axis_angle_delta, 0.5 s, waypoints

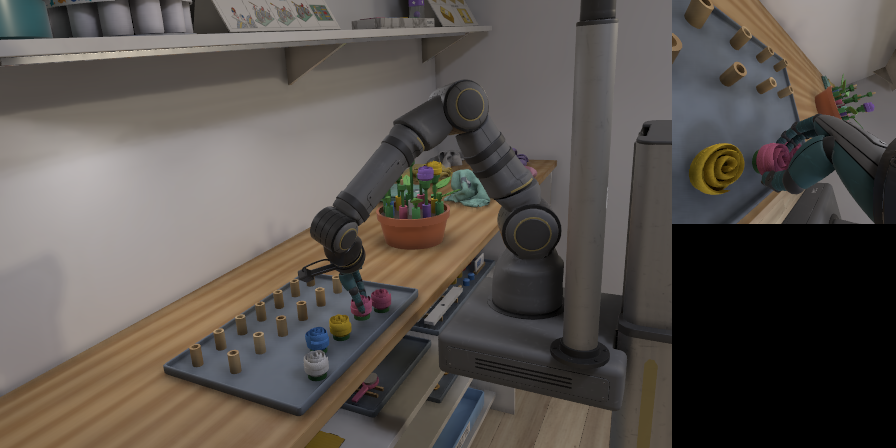R 333 180 55, -22 -13 -97, 52 -85 0, 36, tips 13 14 104, 20 63 105, 5 63 105. Base. Camera -167 1029 524, 51 -81 -30, -85 -51 -8

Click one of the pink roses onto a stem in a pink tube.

position: 7.9 -14.5 9.5; rotation: 0.01 0.07 1.00 4.0; gripper: 2.2; thumb: 0.3 3.2 -1.0; index: -0.2 -1.7 -0.4; middle: 0.0 -1.6 -0.5
base: 0.0 0.0 0.0
